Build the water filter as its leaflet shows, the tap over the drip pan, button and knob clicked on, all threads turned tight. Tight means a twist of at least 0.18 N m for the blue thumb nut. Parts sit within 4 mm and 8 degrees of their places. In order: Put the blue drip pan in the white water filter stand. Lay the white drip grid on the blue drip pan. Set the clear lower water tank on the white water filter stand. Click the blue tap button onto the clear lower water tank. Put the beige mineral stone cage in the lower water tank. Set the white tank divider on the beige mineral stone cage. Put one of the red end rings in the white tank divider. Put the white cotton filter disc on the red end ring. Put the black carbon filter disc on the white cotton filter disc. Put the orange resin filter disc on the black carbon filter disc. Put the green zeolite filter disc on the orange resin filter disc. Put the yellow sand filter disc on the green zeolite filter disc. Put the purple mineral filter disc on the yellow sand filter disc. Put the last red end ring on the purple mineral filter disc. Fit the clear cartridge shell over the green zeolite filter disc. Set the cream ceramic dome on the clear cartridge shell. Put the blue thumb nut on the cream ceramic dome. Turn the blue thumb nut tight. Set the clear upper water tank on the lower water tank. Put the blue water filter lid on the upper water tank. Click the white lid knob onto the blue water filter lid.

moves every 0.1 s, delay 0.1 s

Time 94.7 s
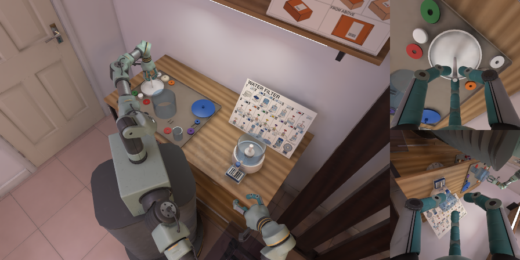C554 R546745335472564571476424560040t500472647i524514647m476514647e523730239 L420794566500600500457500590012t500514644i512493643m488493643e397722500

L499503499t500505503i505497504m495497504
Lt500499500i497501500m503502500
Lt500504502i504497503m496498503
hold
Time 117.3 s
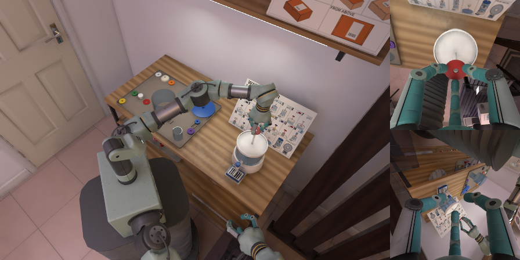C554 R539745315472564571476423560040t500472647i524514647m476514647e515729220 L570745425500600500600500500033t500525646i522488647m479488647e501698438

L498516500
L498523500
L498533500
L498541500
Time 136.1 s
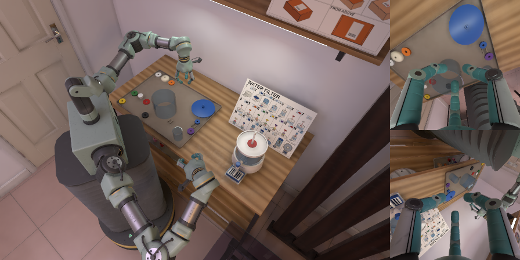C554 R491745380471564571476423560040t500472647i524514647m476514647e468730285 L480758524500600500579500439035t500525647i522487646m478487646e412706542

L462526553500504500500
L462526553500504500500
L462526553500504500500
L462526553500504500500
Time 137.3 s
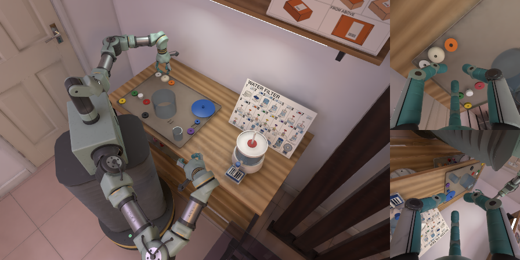C554 R491745380471564571476423560040t500472647i524514647m476514647e468730285 L443786577500600499570499428035t500525647i522487646m478487646e378720551

L462525552501504500500
L464525550501504500500
L472526539
L481525526
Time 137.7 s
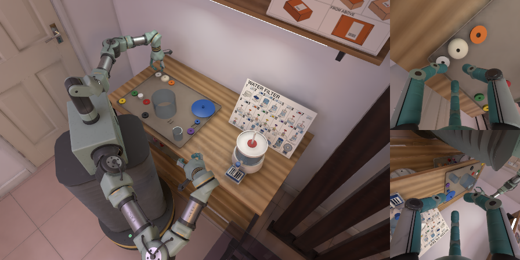C554 R491745380471564571476424560040t500472647i524514647m476514647e469730285 L431795594500600499566499425035t500525647i522487646m478487646e376724551

L491518512
hold
L498501500
hold
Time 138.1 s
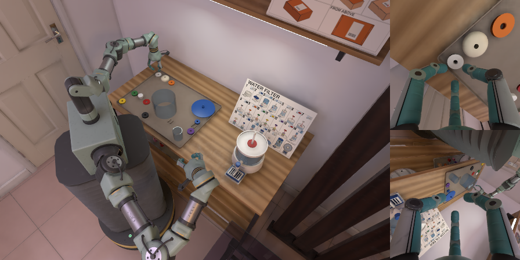C554 R491745380471564571476424560040t500472647i524514647m476514647e469730285 L426802601500600499565500424035t500525647i522487646m478487646e379727551

L499498499
hold
L500505499
L501516498500501500500
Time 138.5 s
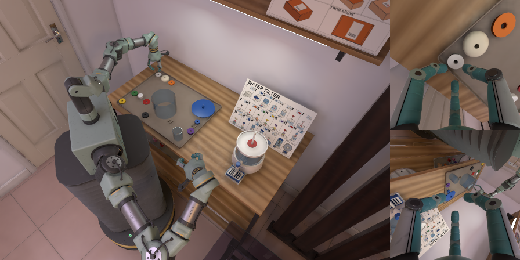C554 R491745380471564571476424560040t500472647i524514647m476514647e469730285 L426802601500600500565500424035t500525647i522487646m478487646e379727551

L501523498
L501524499
L500520499
L499515499
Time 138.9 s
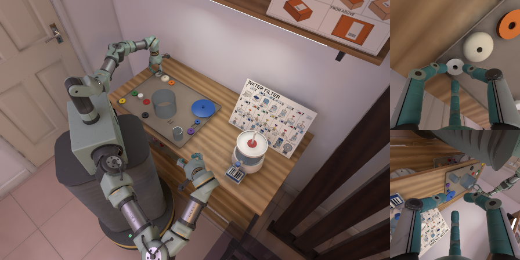C554 R491745380471564571476424560040t500472647i524514647m476514647e469730285 L427809601500600499565500424035t500525647i522487646m478487646e381730551

L499510499
L499505499
hold
hold
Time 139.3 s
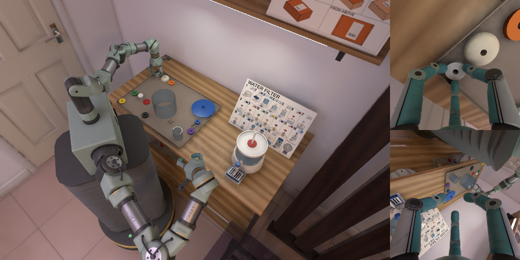C554 R491745380471564571476424560040t500472647i524514647m476514647e469730285 L426813601500600500565500424035t500525647i522487646m478487646e382733550

hold
hold
hold
L500498498
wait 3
Lt500496500i497502500m503502500
Lt500495500i496502500
Lt500495500
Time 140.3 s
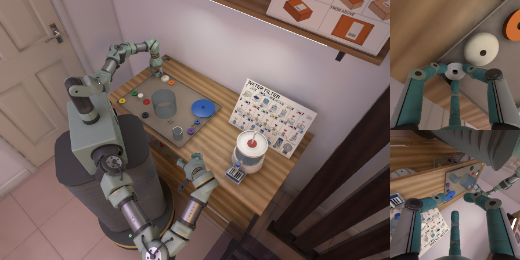C554 R491745380471564571476424560040t500472647i524514647m476514647e469730285 L427813601500600500565500424034t500524647i522487646m478487646e382733550

Lt500495500i496503500m504502500
Lt500495500i500501500m499500500
Lt500495500
Lt500496498i494503498m505503498
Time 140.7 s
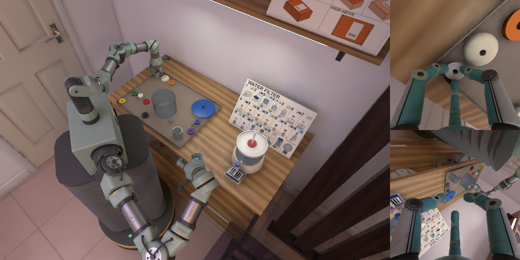C554 R491745380471564571476424560040t500472647i524514647m476514647e469730285 L427813601500600500565500424028t500519647i520488647m479488647e382732550

Lt500493496i489507495m511506496
Lt500490494i484509492m515509493
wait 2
L499499499
L499498499
L499496499
L499495499
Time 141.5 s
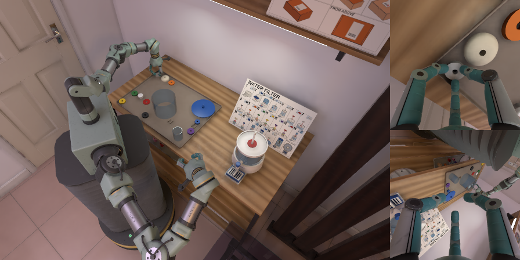C554 R491745380471564571476424560040t500472647i524514647m476514647e469730285 L427813601500600500565500424028t500519646i520489647m479488647e382732550

L500493499
L500492499
L500492499
L499492499
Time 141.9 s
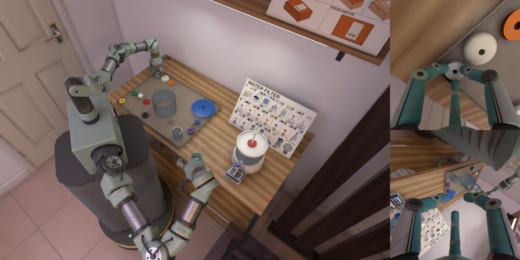C554 R491745380471564571476424560040t500472647i524514647m476514647e469730285 L427811601500600500565500424028t500519646i520489647m479488647e382732551

L499493499
L499495499
hold
hold
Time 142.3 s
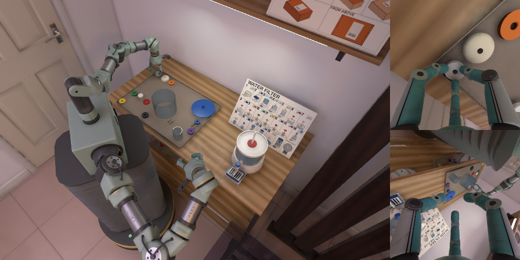C554 R491745380471564571476424560040t500472647i524514647m476514647e469730285 L427810601500600500565500424028t500519646i520489647m479488647e381731551

L500483497
L502467494
L511454482
L520452469
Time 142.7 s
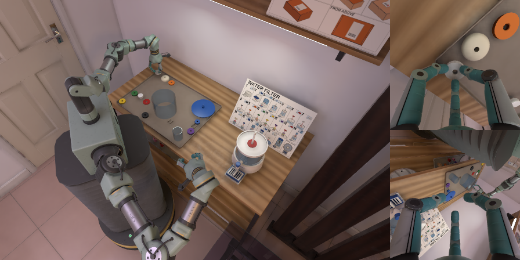C554 R491745380471564571476424560040t500472647i524514647m476514647e469730285 L427804600500600500565500424028t500519646i520489647m479488647e380729551

L530459455
L535466448
L538472444
L538475443e514488499
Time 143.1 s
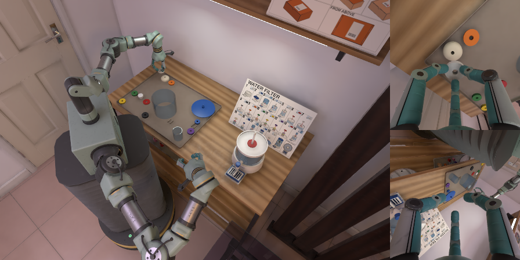C554 R491745380471564571476424560040t500472647i524514647m476514647e469730285 L437791586500600500565500424028t500519646i520489647m479488647e376723551

L538475442
L538475442500499500500
L538475442
L538475442
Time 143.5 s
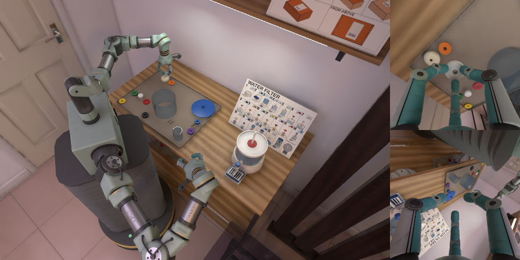C554 R491745380471564571476424560040t500472647i524514647m476514647e469730285 L450783568500600500565500424028t500519646i520489647m479488647e381719551

L538476443
L538476443
L538476443
L538475443
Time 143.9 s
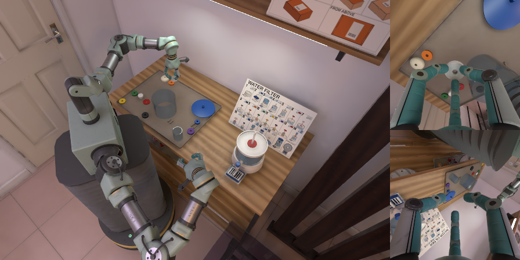C554 R491745380471564571476424560040t500472647i524514647m476514647e469730285 L463776549500600501565500424028t500519646i520489647m479488647e391716549

L538475443
L538475443
L538475443
L538475443
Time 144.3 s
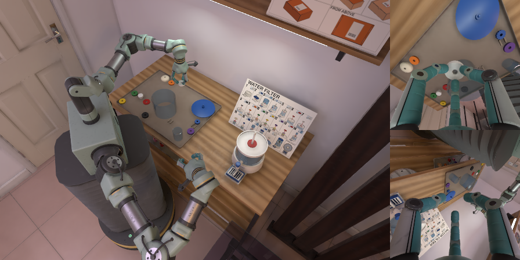C554 R491745380471564571476424560040t500472647i524514647m476514647e468729285 L477768530500600500565500424028t500519646i520489647m479488647e406712545

L538476443
L538476443
L538476443
L538475443
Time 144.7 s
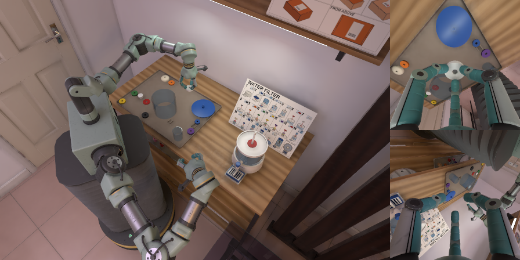C554 R491745380471564571476423560040t500472647i524514647m476514647e468729285 L490760511500600500565500424028t500519646i520489647m479488647e422707537

L538475444
L537475444
L537476444
L537476444
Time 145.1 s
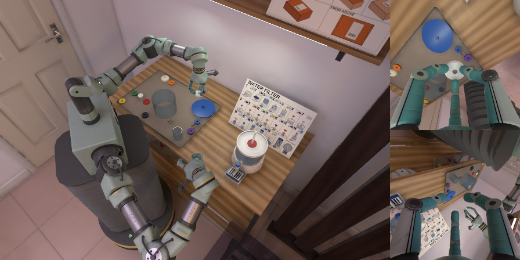C554 R491745380471564571476423560040t500472647i524514647m476514647e468729285 L503752493500600500565500424028t500519646i520489647m479488647e437701523

L537476444
L536476445
L531479453
L524483463
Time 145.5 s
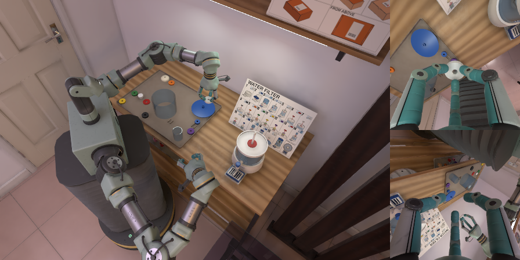C554 R491745380471564571476423560040t500472647i524514647m476514647e468729285 L516744474500600500565500424028t500519646i520489647m479488647e450696504

L514490478
hold
hold
L498498501500499500500
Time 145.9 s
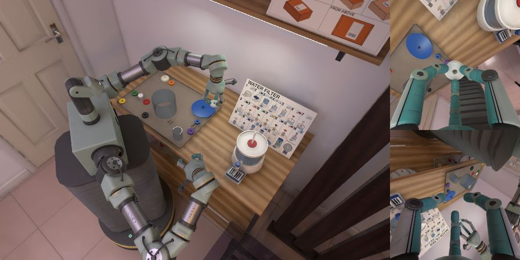C554 R491745380471564571476423560040t500472647i524514647m476514647e469729285 L522741466500600500565500424028t500519646i520489647m479488647e456693491

hold
hold
L498499500
B501497500
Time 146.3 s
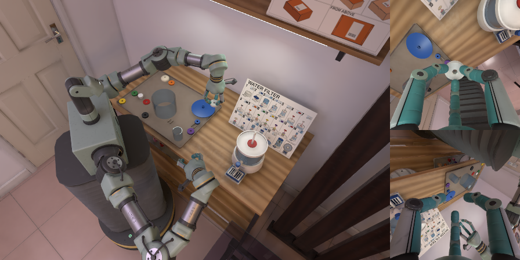C554 R491745380471564571476423560040t500472647i524514647m476514647e468729285 L522741466500600500566501425028t500519646i520489647m479488647e456693490

B506490500
B512478499
B519466498
B525455498
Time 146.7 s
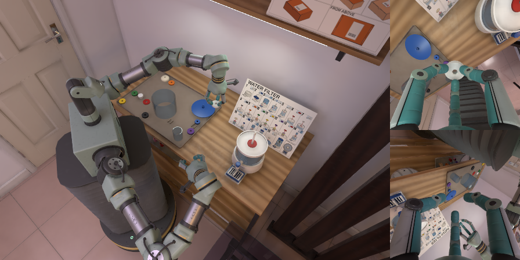C554 R495744377471565571476424560040t500472647i524514647m476514647e472729282 L525741463500600500566500425028t500519646i520489647m479488647e460693487

B530447498
B532442498
B533440497
B533441497
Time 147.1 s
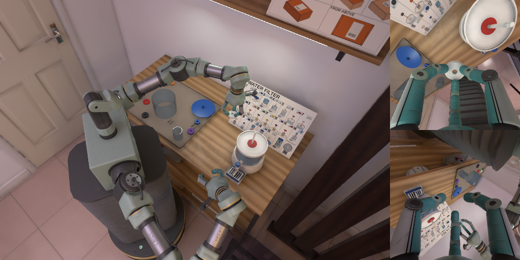C554 R515745359471564571477423560040t500472647i524514647m476514647e489730267 L546742445499600500565501424028t500519646i520489647m479488647e478693472

B531444497
B527450498
B523458499
B518469499
